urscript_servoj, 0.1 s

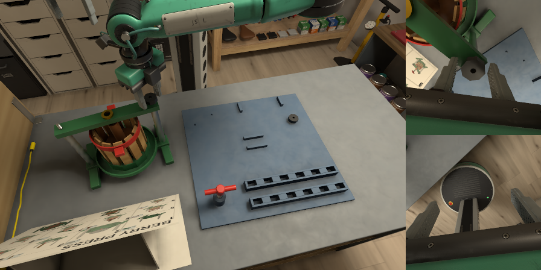R joints 93 42 -80 132 -80 98 -89, 402 -136 330, 0 0 -100, 0 -100 0, 110. L joints 94 39 -98 106 91 -84 138, 559 156 236, -1 0 -100, -95 32 1, 46. Torso joints 757. Base. Camera 922 426 684, -53 -18 -83, -30 95 -2
servoj([1.6268, 0.7304, -1.3960, 2.2954, -1.3990, 1.7020, -1.5613]) # right
rq_move(0) # right
servoj([1.6343, 0.6825, -1.7079, 1.8543, 1.5959, -1.4622, 2.4080]) # left
rq_move(147) # left
set_torso([0.757])
set_base([0.000, 0.000, 0.0000])

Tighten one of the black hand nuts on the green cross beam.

servoj([1.6284, 0.6809, -1.7000, 1.8571, 1.5868, -1.4712, 2.7453]) # left
rq_move(194) # left
set_base([0.000, 0.000, -0.0003])
